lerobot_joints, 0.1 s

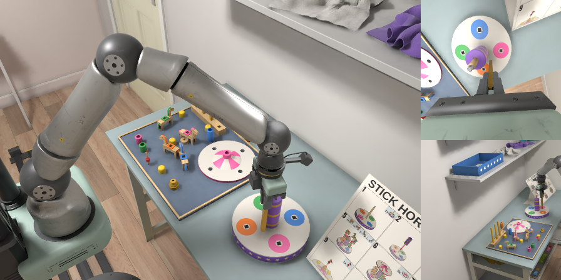R joints 19 34 -24 92 15 57 -27, 488 -322 955, -1 0 -100, -35 -94 0, 10. Torso joints 502. Camera 55 -749 1708, 40 63 -67, 83 -56 -3
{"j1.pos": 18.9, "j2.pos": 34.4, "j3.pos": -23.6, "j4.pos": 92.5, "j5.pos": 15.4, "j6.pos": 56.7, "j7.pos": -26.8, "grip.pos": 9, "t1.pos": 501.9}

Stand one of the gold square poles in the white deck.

{"j1.pos": 22.8, "j2.pos": 39.3, "j3.pos": -23.3, "j4.pos": 84.3, "j5.pos": 16.6, "j6.pos": 59.9, "j7.pos": -27.7, "grip.pos": 0, "t1.pos": 501.9}
